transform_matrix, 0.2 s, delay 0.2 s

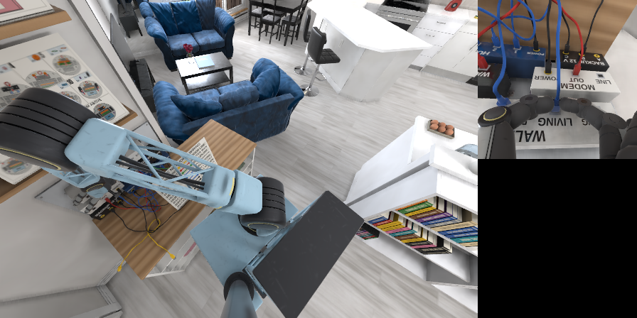R 726 487 1078, 46 20 -86, -31 95 5, 7, tips 0 -17 158, 30 126 155, 0 13 161, -30 126 155. Base. Camera -8 157 1899, 41 -35 -84, -65 -76 0
matrix: -0.829 -0.310 0.465 0.726 -0.242 0.949 0.202 0.487 -0.504 0.055 -0.862 1.078; gripper: 0.007; thumb: 0.000 -0.017 0.158; index: 0.030 0.126 0.155; middle: 0.000 0.013 0.161; ring: -0.030 0.126 0.155
base: 0.000 0.000 0.000

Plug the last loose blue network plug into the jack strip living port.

matrix: -0.830 -0.310 0.464 0.736 -0.242 0.949 0.201 0.490 -0.503 0.054 -0.862 1.077; gripper: 0.000; thumb: 0.000 -0.008 0.154; index: 0.030 0.126 0.156; middle: 0.000 -0.001 0.153; ring: -0.030 0.125 0.156
